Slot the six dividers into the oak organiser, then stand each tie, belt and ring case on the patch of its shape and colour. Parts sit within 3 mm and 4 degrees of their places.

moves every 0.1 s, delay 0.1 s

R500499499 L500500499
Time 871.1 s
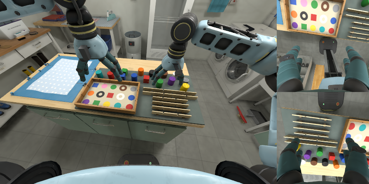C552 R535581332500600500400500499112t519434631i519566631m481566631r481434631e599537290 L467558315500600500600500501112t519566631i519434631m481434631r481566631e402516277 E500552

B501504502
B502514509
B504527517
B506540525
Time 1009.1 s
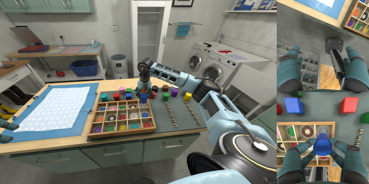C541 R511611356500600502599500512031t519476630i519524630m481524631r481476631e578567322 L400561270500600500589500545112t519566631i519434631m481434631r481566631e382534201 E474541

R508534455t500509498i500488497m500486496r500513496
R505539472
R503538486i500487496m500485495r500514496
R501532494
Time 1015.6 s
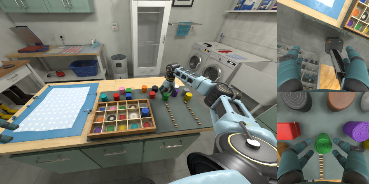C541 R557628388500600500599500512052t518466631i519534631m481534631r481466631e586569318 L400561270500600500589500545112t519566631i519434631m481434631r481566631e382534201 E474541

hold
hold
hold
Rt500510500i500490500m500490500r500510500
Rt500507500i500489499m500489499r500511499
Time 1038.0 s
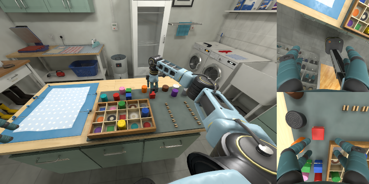C541 R528618393499600499514499401060t519462630i519538631m481538631r481462631e566564326 L400561270500600500589500545112t519566631i519434631m481434631r481566631e382534201 E474541

R508521509
hold
R501504500501500500500
hold
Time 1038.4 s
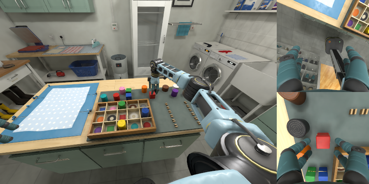C541 R530623395500600500512500401060t519462630i519538631m481538631r481462631e564566326 L400561270500600500589500545112t519566631i519434631m481434631r481566631e382534201 E474541

hold
hold
hold
R499499498
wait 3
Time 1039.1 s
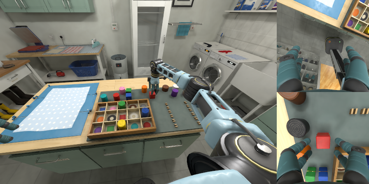C541 R530623395500600500512500401060t519462630i519538631m481538631r481462631e564566326 L400561270500600500589500545112t519566631i519434631m481434631r481566631e382534201 E474541

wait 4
R500505499500501500500
R499512499
R499517498
R500518498
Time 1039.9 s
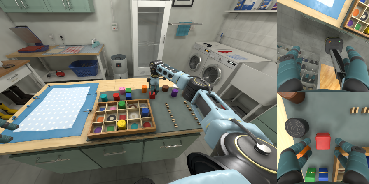C541 R530626395500600500512500401060t519462630i519538631m481538631r481462631e564567326 L400561270500600500589500545112t519566631i519434631m481434631r481566631e382534201 E474541

R500515499
R501512499
R500508499
hold
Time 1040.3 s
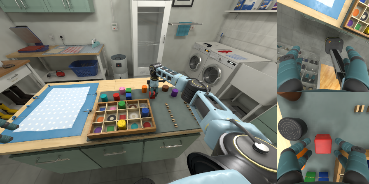C541 R530630395500600500511500401060t519462630i519538631m481538631r481462631e563569326 L400561270500600500589500545112t519566631i519434631m481434631r481566631e382534201 E474541

R500501498
hold
hold
hold
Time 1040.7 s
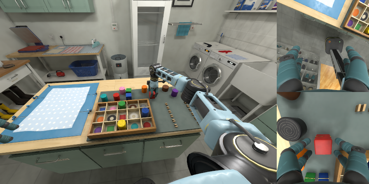C541 R530631395500600500511500401060t519462630i519538631m481538631r481462631e563569326 L400561270500600500589500545112t519566631i519434631m481434631r481566631e382534201 E474541

Rt500506500i500495500m500494500r500506500
Rt500510500m500490500r500510500
Rt500505500i500495500m500495500r500505500
Rt500505500i500495500m500495500r500505500
Rt500503500i500495500m500496500r500504500
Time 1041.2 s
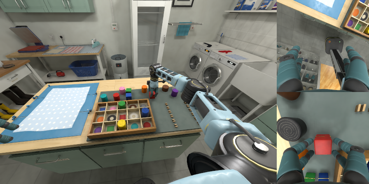C541 R530631395500600500511500401048t519469631i519534631m481532631r481469631e563569326 L400561270500600500589500545112t519566631i519434631m481434631r481566631e382534201 E474541

Ri500495500
Rt500504500i500493499m500493499r500508499
Rt500513497i500479495m500479495r500521494
R501498499t500521493i500468488m500468488r500532487
R501492499t500518494i500472490m500471490r500529489
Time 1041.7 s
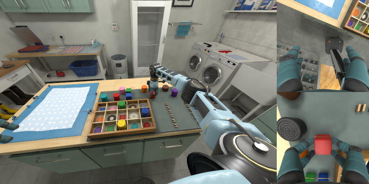C541 R530631395500600500511500401040t519473630i519529631m481529631r481472631e563569326 L400561270500600500589500545112t519566631i519434631m481434631r481566631e382534201 E474541

R501484499t500514496i500477493m500476492r500523492
R500475498t500511497i500480494m500480494r500519494
R499467497t500509498i500483495m500482495r500517495
R495460493i500484496m500484496r500515496
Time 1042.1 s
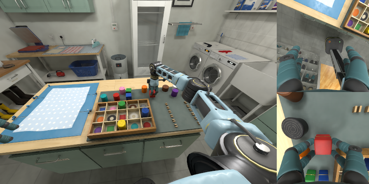C541 R530625395500600500511500401040t519472630i519529631m481529631r481472631e564566326 L400561270500600500589500545112t519566631i519434631m481434631r481566631e382534201 E474541

R487456487t500509498i500485496
R475459475
R463465464i500484496r500516496
R452475454m500483496
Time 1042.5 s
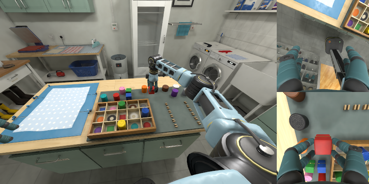C541 R523612389500600501511501401041t519472630i519529631m481529631r481472631e567563326 L400561270500600500589500545112t519566631i519434631m481434631r481566631e382534201 E474541

R445483447
R441490444
R440495442
R439498442
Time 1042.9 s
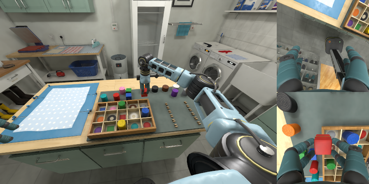C541 R506608373500600501511501401041t519472630i519529631m481529631r481472631e566563326 L400561270500600500589500545112t519566631i519434631m481434631r481566631e382534201 E474541

R439501441
R439505442e468504504
R441509443
R445516447
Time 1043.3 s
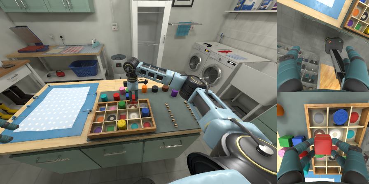C541 R487609356501600501511501401041t519472630i519529631m481529631r481472631e558564328 L400561270500600500589500545112t519566631i519434631m481434631r481566631e382534201 E474541

R452524453
R464533464
R476539476
R488539487
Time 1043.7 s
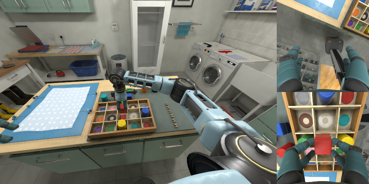C541 R474618344501600500512500401041t519472630i519529631m481529631r481472631e549569327 L400561270500600500589500545112t519566631i519434631m481434631r481566631e382534201 E474541

R496536494
R500529497
R501522499
R501513499
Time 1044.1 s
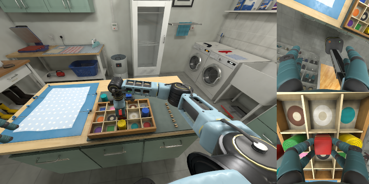C541 R473628342500600500511500401041t519472630i519529631m481529631r481472631e548573326 L400561270500600500589500545112t519566631i519434631m481434631r481566631e382534201 E474541

hold
R501502499
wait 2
R501501499500499500500
hold
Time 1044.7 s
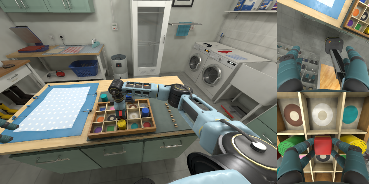C541 R473629342500600500512500401041t519472630i519529631m481529631r481472631e548574326 L400561270500600500589500545112t519566631i519434631m481434631r481566631e382534201 E474541

hold
hold
R501499499
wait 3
Rt500508499i500486497m500485496r500514497
R501500500t500503500i500494499m500494499r500506499
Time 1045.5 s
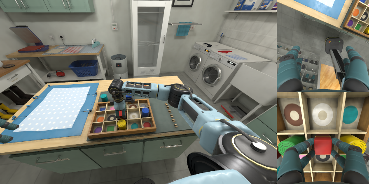C541 R473629342500600500512500401041t519472630i519529631m481529631r481472631e548573326 L400561270500600500589500545112t519566631i519434631m481434631r481566631e382534201 E474541

Rt500499500i500501500m500501500r500499500
Rt500498500i500503500m500503500r500497500
R501501499t500497500i500504500m500504500r500497500
hold
Ri500501500r500498500
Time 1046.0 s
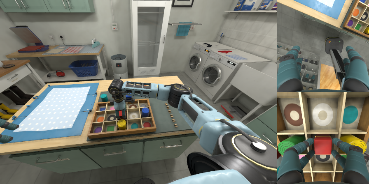C541 R473629342500600500512500401047t519469631i519532631m481532631r481469631e548574326 L400561270500600500589500545112t519566631i519434631m481434631r481566631e382534201 E474541

Rt500498500
R502498499
R502491500i500501500r500499500
R501482500
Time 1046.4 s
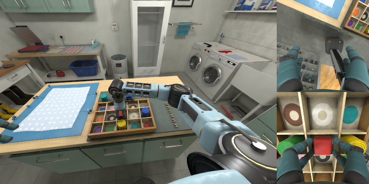C541 R473629342500600500512500401049t519467631i519533631m481533631r481468631e548573326 L400561270500600500589500545112t519566631i519434631m481434631r481566631e382534201 E474541

R501472500
R501465499
R501470499
hold
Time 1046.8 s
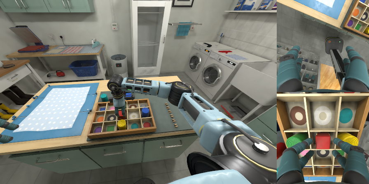C541 R473620342500600500512500401050t519467631i519534631m481533631r481467631e548570327 L400561270500600500589500545112t519566631i519434631m481434631r481566631e382534201 E474541

R501491499
hold
hold
hold
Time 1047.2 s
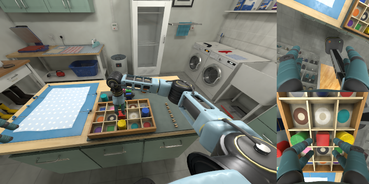C541 R473618342500600500512500401050t519467631i519534631m481533631r481467631e548569327 L400561270500600500589500545112t519566631i519434631m481434631r481566631e382534201 E474541

hold
hold
hold
R502500500
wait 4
B502505502
B506515507
B510528513
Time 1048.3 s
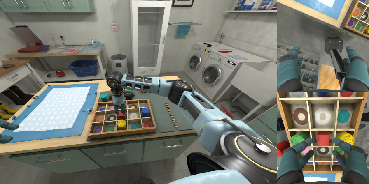C541 R473618342500600500512500401050t519467631i519534631m481533631r481467631e545569327 L400561270500600500589500545112t519566631i519434631m481434631r481566631e379534200 E474541

B514539518
B518549523
B520556526
B521560528
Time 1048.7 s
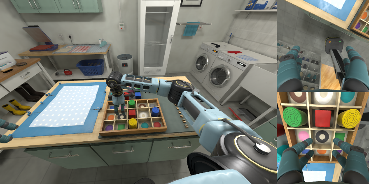C541 R472618342500600500512500401050t519467631i519534631m481533631r481467631e542569327 L400561270500600500589500545112t519566631i519434631m481434631r481566631e378534199 E474541

B521560528
B521558527
B519553524
B516545520
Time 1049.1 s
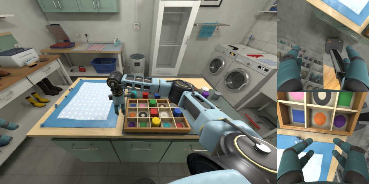C541 R473618342500600500512500401050t519467631i519534631m481533631r481467631e545569327 L400561270500600500589500545112t519566631i519434631m481434631r481566631e380534200 E474541

B512534516
B508522511
hold
hold
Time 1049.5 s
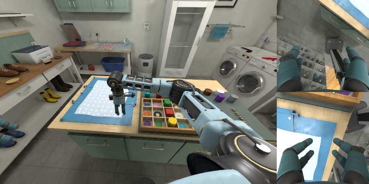C541 R474618342501600500512500401050t519467631i519534631m481533631r481467631e550569327 L401562270500600500589500545112t519566631i519434631m481434631r481566631e384533202 E474541

hold
hold
hold
hold
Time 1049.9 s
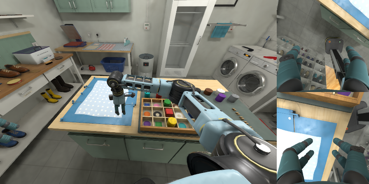C541 R473618342500600500512500401050t519467631i519534631m481533631r481467631e547569327 L400561270500600500589500545112t519566631i519434631m481434631r481566631e381534201 E474541

hold
hold
hold
hold
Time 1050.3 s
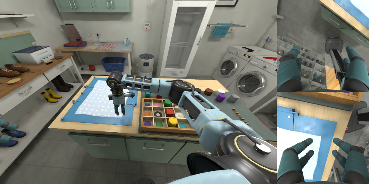C541 R473618342500600500512500401050t519467631i519534631m481533631r481467631e548569327 L400561270500600500589500545112t519566631i519434631m481434631r481566631e382534201 E474541

hold
hold
E492499
E468497
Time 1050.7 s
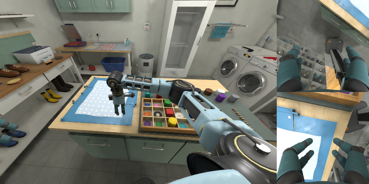C541 R473618342500600500512500401050t519467631i519534631m481533631r481467631e548569327 L400561270500600500589500545112t519566631i519434631m481434631r481566631e382534201 E474541

E435494
E407491
E395490
E406491
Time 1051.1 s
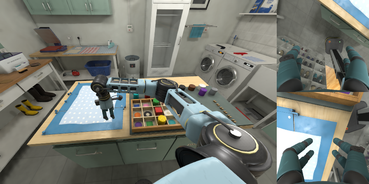C540 R445618331500600500537500407050t519467631i519534631m481533631r481467631e521570335 L393562243500600500575500567112t519566631i519434631m481434631r481566631e393534171 E459540

E436494
hold
hold
hold
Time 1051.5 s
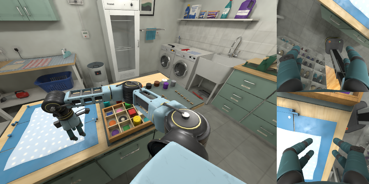C538 R420619312500600500561500421050t519467631i519534631m481533631r481467631e492570337 L393562213500600500554500584112t519566631i519434631m481434631r481566631e413535144 E443538

hold
hold
hold
R504500513t500499500m500501500r500499500
R506500527
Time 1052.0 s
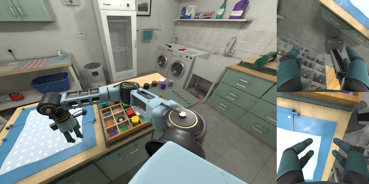C538 R419619312500600500562500421050t519467631i519534631m481533631r481467631e491570337 L393562212500600500553500585112t519566631i519434631m481434631r481566631e413535144 E443538

R509500544
R511501557
R514503568
R515504576
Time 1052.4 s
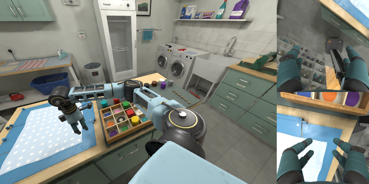C538 R421619327500600500562500421051t519466630i519534631m481534631r481467631e497569341 L393562212500600500553500585112t519566631i519434631m481434631r481566631e413535143 E443538

R516505580
R516506582
R516506582
R516505580501501500500
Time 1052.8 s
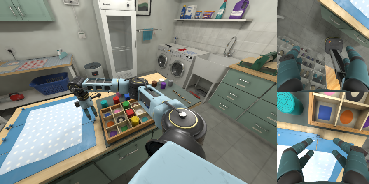C538 R426621352500600499562499421051t519466630i519534631m481534631r481467631e502568343 L393562212500600500553500585112t519566631i519434631m481434631r481566631e413535143 E443538

R515504573
R514504565
R512504553
R509504542
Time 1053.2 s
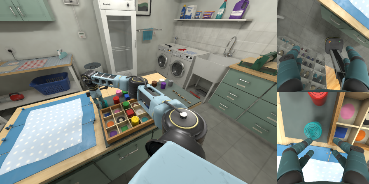C538 R430623374501600499561499421051t519466630i519534631m481534631r481467631e499567342 L393562212500600500553500585112t519566631i519434631m481434631r481566631e413535143 E443538

R505502526
R503501513
hold
hold
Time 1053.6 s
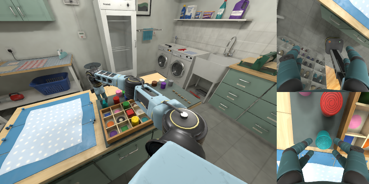C538 R431624381500600500561499421051t519466630i519534631m481534631r481467631e496566340 L393562212500600500553500585112t519566631i519434631m481434631r481566631e413535143 E443538

hold
hold
hold
hold
R501499498
hold
R501499498
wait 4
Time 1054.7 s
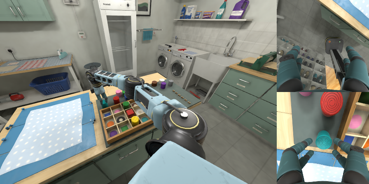C538 R431624380500600500561500421051t519466630i519534631m481534631r481467631e496566341 L393562212500600500553500585112t519566631i519434631m481434631r481566631e413535143 E443538

hold
R504506499
R506513500
R506517500
R505516500
R503511499
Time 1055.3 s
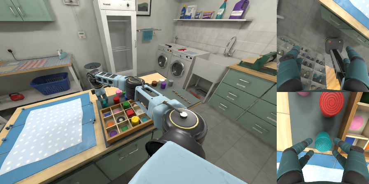C538 R432627381500600500561500421051t519466630i519534631m481534631r481467631e497568341 L393562212500600500553500585112t519566631i519434631m481434631r481566631e413535143 E443538

R502506499
hold
hold
hold
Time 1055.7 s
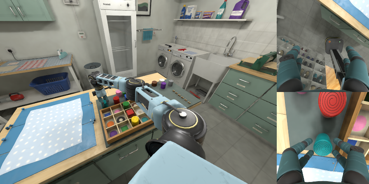C538 R432630381500600500561500421051t519466630i519534631m481534631r481467631e497569341 L393562212500600500553500585112t519566631i519434631m481434631r481566631e413535143 E443538

Rt500506500i500494500m500494500r500505500
Rt500510500i500490500m500490500
Rt500505500i500495500m500495500
Rt500504500i500495500m500495500r500505500
Rt500503500i500497500m500497500r500504500
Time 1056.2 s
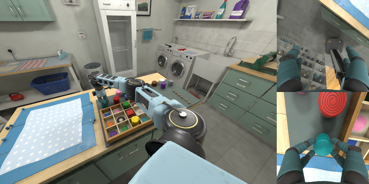C538 R432630381500600500561500421037t519473631i519527631m481527631r481471631e497569341 L393562212500600500553500585112t519566631i519434631m481434631r481566631e413535143 E443538

Rr500504500
Rt500504499i500492498m500492498r500507498
Rt500514496i500477492m500477492r500522493
R501498499t500522491i500465484m500465484r500534485
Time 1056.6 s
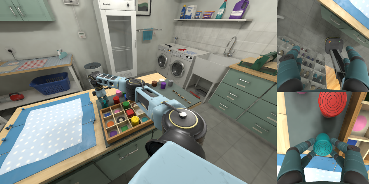C538 R432630381500600500561500421032t519476630i519524630m481524631r481475630e497569341 L393562212500600500553500585112t519566631i519434631m481434631r481566631e413535143 E443538

R501492499t500520493i500470487m500469487r500530488
R502483499t500515495i500477491m500476491r500524491
R505471498t499508498i500486495m500485495r500515495
R510463496t499507498i500487496m500487496r500513496
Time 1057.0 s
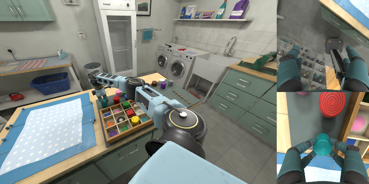C538 R432626381500600500561500421029t519477630i519523630m481523630r481476630e498567341 L394562212500600500553500585112t519566631i519434631m481434631r481566631e413535143 E443538

R523459490t499507499i500488497m500488497r500512497
R539461484m500487496r500513496
R556468477t500509497i500485495m500484495r500516495
R568476473t500511497i500483495m500483495r500517495
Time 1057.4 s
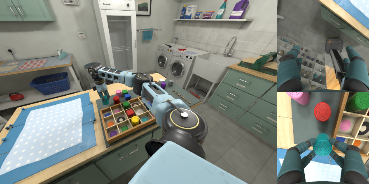C538 R441614377500600501561501421031t519476630i519523630m481524631r481475630e512564347 L394562212500600500553500585112t519566631i519434631m481434631r481566631e413535143 E443538

R576485470499500500500i500484495
R579492468t499509498
R580497467i500485495m500484495r500516495
R579499467m500485495r500515495
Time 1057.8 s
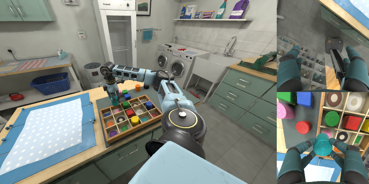C538 R464610368499600501561502421030t519476630i519523630m481523631r481476630e539562349 L393562212500600500553500585112t519566631i519434631m481434631r481566631e413535143 E443538

R579500467t499508498i500486496r500514496
R579500467m500486496
R578502467i500487496
R575504468e565476456
